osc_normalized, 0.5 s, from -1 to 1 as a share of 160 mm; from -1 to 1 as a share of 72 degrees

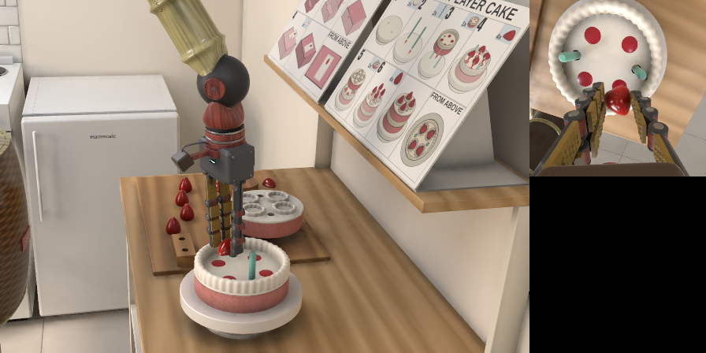R 588 -157 1060, 5 3 -100, 54 -84 1, 33. Base. Camera 551 -1205 1611, 8 92 -38, 100 -7 4

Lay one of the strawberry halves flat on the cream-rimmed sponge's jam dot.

[0.015, 0.001, -0.309, 0.001, 0.005, 0.005, 0.55, 0.000, 0.000, 0.000]
